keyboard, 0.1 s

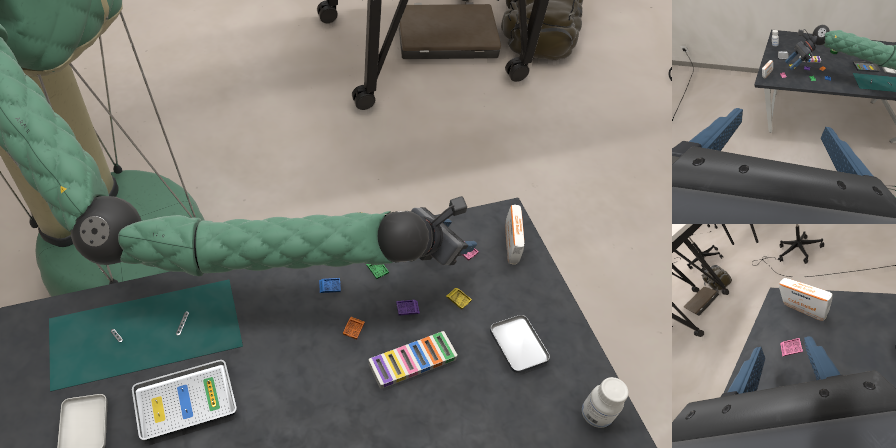R 231 1059 790, 58 65 49, 64 2 -77, 56. L 112 813 1308, 23 54 -81, -97 12 -19, 110. Camera 1135, 0 79 61, 100 0 0

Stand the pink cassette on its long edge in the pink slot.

R> d2 f5 w2 q1 L> w1
